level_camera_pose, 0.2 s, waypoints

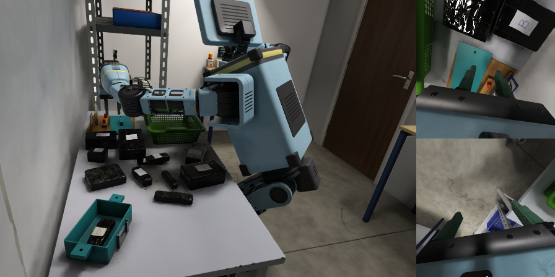R 141 367 1683, 0 100 0, -49 0 -87, 110. L -405 476 1241, 1 100 0, -90 1 -43, 43. Base. Camera 1343, 4 41 91, 99 -11 0
R535592671500600500451500413110 L399619560501600500410501457043 B500500500

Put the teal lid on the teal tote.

B506484460
